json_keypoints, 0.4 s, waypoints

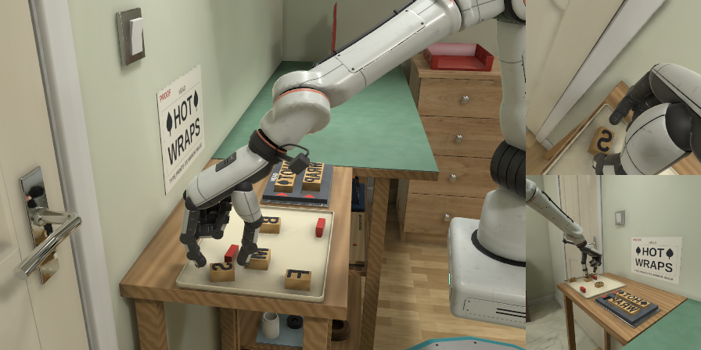R 577 362 848, 0 -1 -100, 94 35 0, 30, tips 22 31 177, 22 102 178, 9 62 105, -14 57 94, -31 55 85. Base. Camera 286 1058 1320, 27 -88 -39, -96 -29 -1
{"arm": {"points": [577.6, 362.4, 968.1, 553.9, 353.1, 848.2, 600.7, 370.4, 848.0], "thumb": [21.8, 30.9, 176.9], "index": [21.8, 102.2, 178.1], "middle": [9.1, 62.0, 105.2], "ring": [-13.8, 57.2, 93.9], "little": [-30.5, 55.0, 84.8]}, "base": [0.0, 0.0, 0.000]}

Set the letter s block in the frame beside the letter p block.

{"arm": {"points": [577.7, 362.3, 952.4, 553.9, 352.8, 832.5, 600.9, 370.1, 832.3], "thumb": [21.9, 30.8, 176.9], "index": [21.6, 102.4, 178.7], "middle": [9.0, 62.0, 105.4], "ring": [-13.9, 57.7, 93.3], "little": [-30.3, 55.0, 84.9]}}
